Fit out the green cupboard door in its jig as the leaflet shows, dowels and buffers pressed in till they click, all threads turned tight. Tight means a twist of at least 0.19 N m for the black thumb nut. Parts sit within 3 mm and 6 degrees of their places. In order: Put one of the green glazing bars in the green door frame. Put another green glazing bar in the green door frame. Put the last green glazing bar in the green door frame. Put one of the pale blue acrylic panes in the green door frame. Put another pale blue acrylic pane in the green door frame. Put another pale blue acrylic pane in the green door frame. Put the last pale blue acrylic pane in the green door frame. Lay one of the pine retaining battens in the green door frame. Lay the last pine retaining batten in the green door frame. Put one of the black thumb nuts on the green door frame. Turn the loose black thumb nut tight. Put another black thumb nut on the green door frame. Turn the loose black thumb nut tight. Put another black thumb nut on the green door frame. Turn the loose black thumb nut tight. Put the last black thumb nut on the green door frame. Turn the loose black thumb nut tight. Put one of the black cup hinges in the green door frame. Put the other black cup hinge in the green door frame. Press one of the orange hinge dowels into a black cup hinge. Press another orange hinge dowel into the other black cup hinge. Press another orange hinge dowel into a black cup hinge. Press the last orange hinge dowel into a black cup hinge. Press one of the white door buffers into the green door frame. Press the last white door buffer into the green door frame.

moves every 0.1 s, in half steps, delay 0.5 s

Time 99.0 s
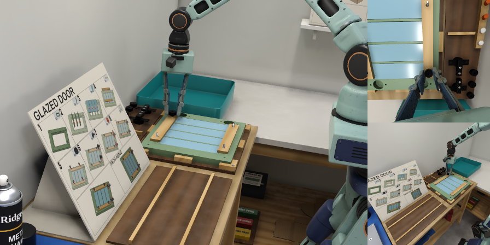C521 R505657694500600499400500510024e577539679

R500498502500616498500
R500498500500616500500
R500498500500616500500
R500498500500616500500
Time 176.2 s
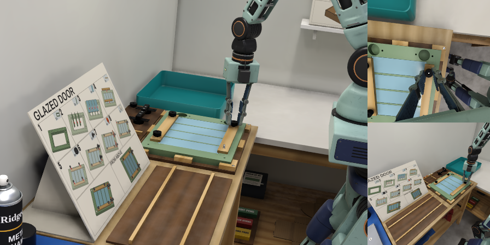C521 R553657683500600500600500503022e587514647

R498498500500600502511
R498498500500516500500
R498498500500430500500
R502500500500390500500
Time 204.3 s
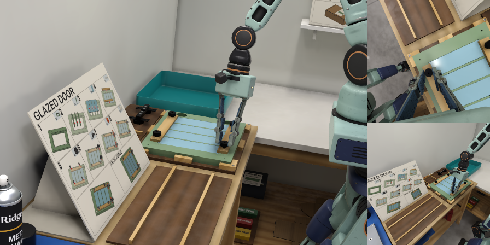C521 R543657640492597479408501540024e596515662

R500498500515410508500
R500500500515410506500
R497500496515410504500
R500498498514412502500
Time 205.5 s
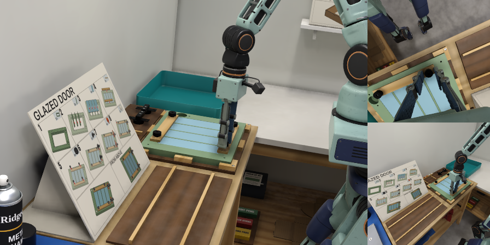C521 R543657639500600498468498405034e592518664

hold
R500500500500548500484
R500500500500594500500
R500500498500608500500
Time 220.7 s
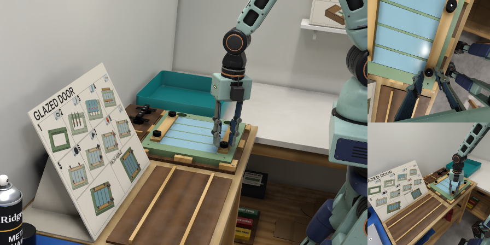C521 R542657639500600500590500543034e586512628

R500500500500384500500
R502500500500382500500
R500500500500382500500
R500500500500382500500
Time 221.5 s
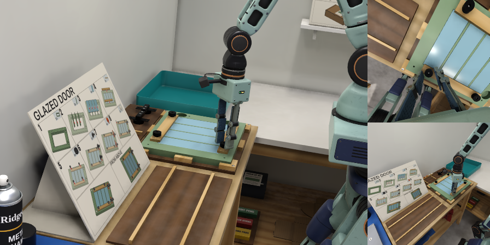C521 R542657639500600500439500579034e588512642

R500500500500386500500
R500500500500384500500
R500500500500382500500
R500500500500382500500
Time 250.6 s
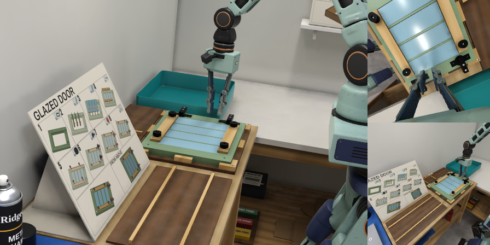C521 R535654693498600496412500547021e593521670

R396498465497548509500
R396500465498550510500
R395500463498550510500
R396498465500548510500
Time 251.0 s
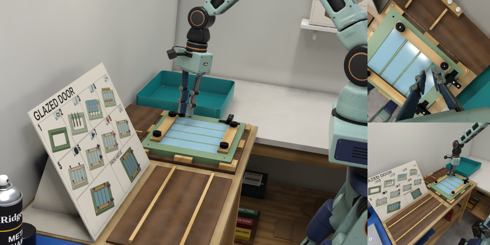C521 R512654685492599492436501577021e581527667

R394498466500550510500
R400500467501548510500
R408502469501544510500
R434516478501532508500
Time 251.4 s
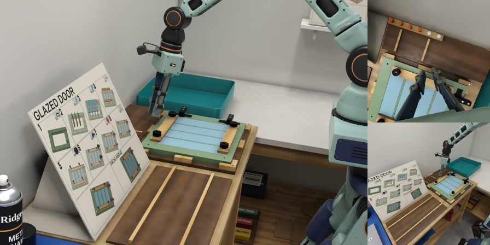C521 R489653677483598494470501595021e569533660

R462528488501520506500
R483524496
R496510501
hold
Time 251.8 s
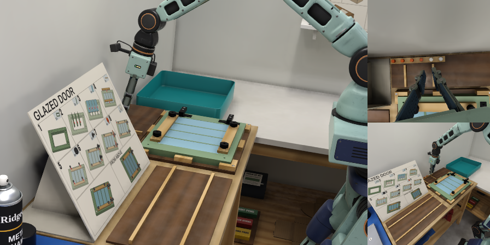C521 R466653669477597501506500600021e557542649

hold
hold
R500502500
hold
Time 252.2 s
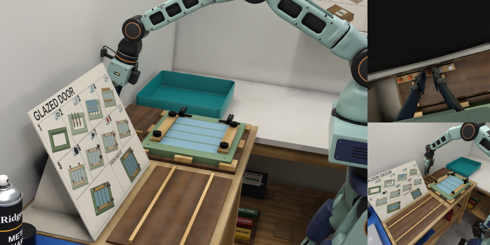C521 R456658666474596506523500597021e550550643

hold
hold
R500510500
R500520500
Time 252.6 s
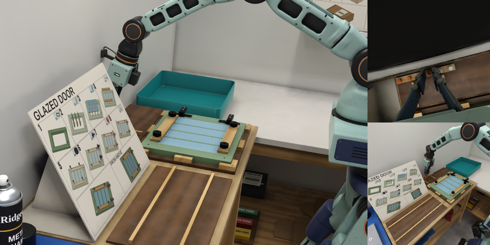C521 R456658666473596506523500597021e550550643

R500524500
R500520500
R500512500
R500506500
R500500500
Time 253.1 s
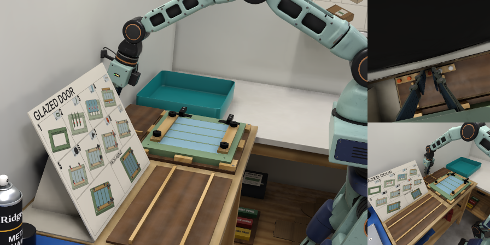C521 R456659666474596506523500597021e550550643

R500500500500500500479
hold
hold
hold
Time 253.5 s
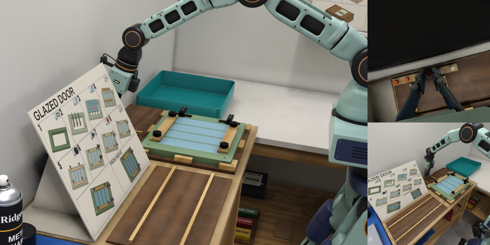C521 R456663666474596506523500597021e549552644

hold
hold
hold
hold
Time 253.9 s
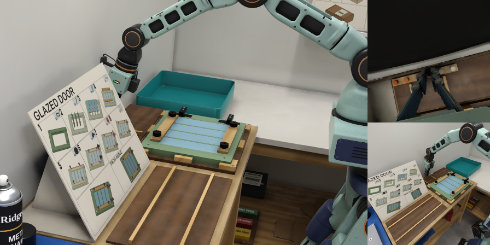C521 R456664666473596506523500597012e549553644

R500480500
R505458503
R520440515500498500500
R539438532500496500500
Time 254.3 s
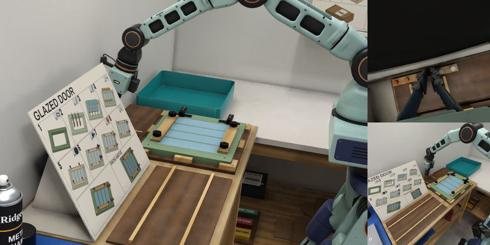C521 R456664666474596506523500597011e549553644

R558460550500494500500
R574486562500492498500
R581500565498492498500
R581500565498492498500
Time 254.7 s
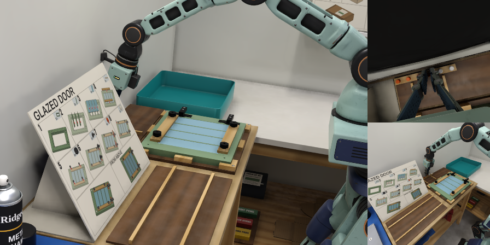C521 R456659666473596506523500597011e550550644

R580500563500492500500
R581500565500492500500
R581500567500492498500
R579500565500492498500
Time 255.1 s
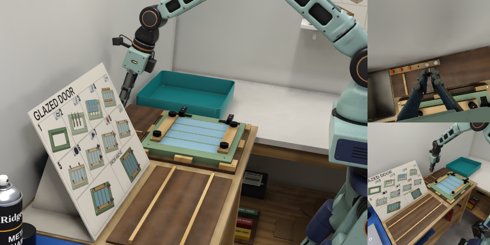C521 R469650676473596505518500598011e560538649

R576502561500492498500
R569506556500494498500
R546518540500496500500
R525530520500498500500
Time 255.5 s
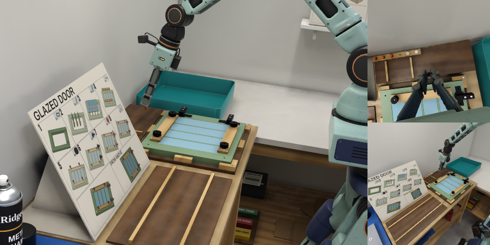C521 R487650690472596503512501599011e571530660

R511524508
R502510502
hold
R500502500
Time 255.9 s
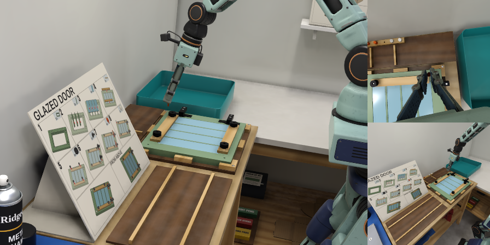C521 R503651704473596501506501600011e581527669

hold
hold
hold
hold
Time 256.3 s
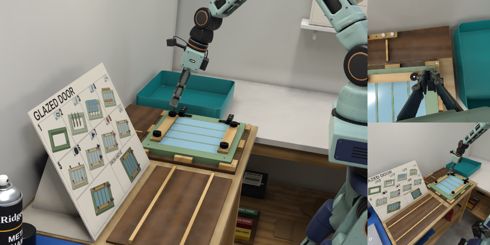C521 R507655707472596501505501600011e582529672

hold
R498508498
R498514498
R500516500
R502514500
R502516500
R504518497
R504518497
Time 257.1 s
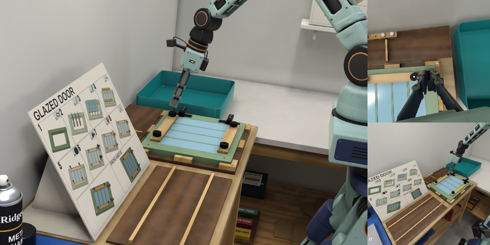C521 R506656707472596501505501600011e582529672

hold
hold
R504520497
R506526497
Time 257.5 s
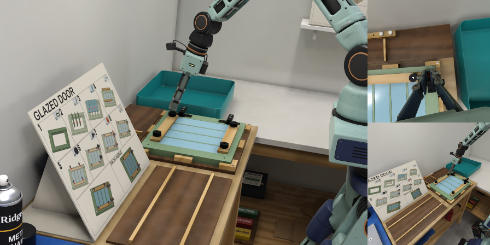C521 R506658706472596501505501600011e581531673

R506530497
R508536497
R508538497
R507540495
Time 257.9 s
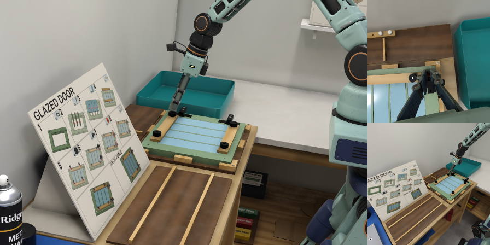C521 R506659706472596501505500600011e581531673

hold
hold
R506528497
R502516498
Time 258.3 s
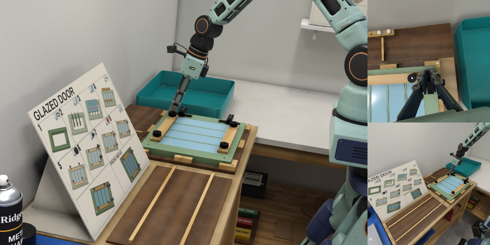C521 R507660706471596502505500600011e580531674

R500508498
R500504498
hold
R500502498
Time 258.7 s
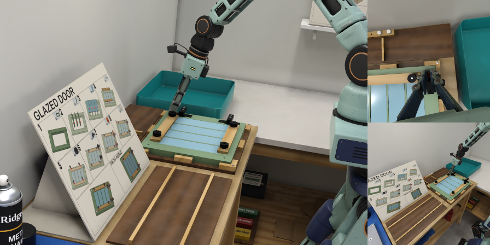C521 R507660706470595502505500600011e580531674

hold
hold
R500502498498500500510
R500502498498500500508
